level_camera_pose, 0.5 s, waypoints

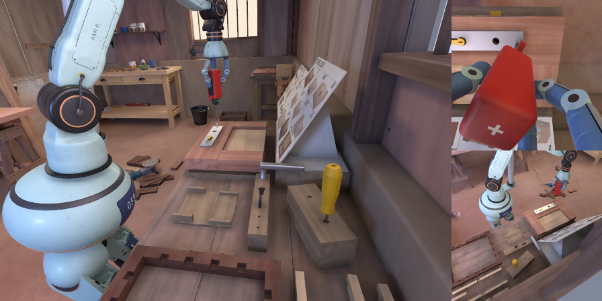R -41 158 991, 0 100 1, 65 -1 76, 24, tips 0 -47 146, 5 4 146, -5 4 145. Base. Camera 417, -2 42 91, 100 6 0
R490539498500600501565499576024t500500500i500500500m500500500 B500500500

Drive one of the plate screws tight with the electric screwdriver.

R490541498500600501565500576035t500533491i468481468m531481470
